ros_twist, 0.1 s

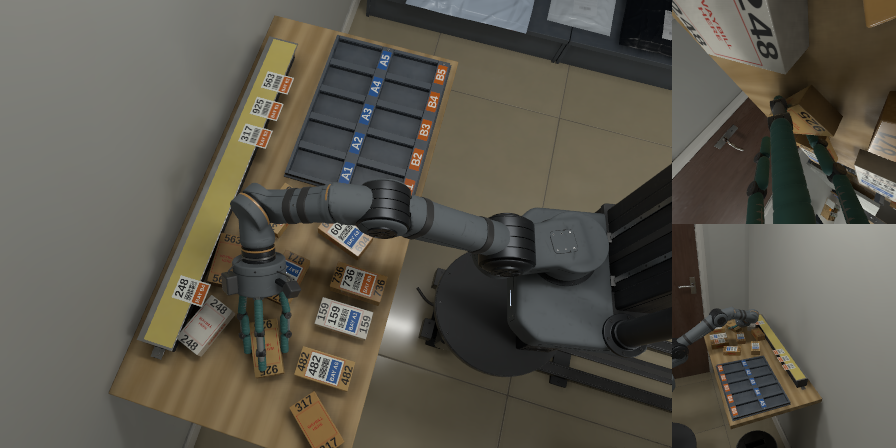R 667 280 -20, -10 80 -59, 8 -58 -81, 70. Camera 516 374 1028, 3 -34 -94, -99 -10 0

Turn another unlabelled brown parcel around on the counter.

twist: {linear: {x: 0.004, y: -0.001, z: 0.060}, angular: {x: 0.00, y: 0.00, z: 0.00}}
gripper: {position: 0.065}
